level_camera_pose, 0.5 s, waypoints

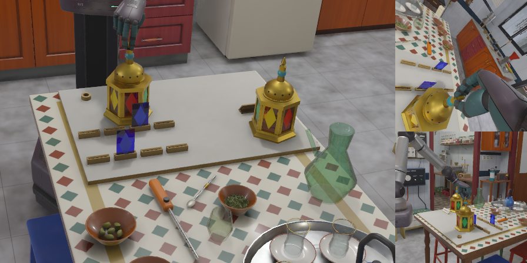R -132 790 1615, -13 99 -10, -21 -12 -97, 4, tips 15 35 124, 24 52 125, 6 55 126, -10 42 58, -22 41 52. Camera 1039, 4 55 83, 100 -8 0
R467697654487599490479488403004t500500500i500500500m500500500r500500500l500500500

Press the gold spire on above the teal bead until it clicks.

R467699654488599489489488401003t500499500i500501500m500501500r500500499l500500499
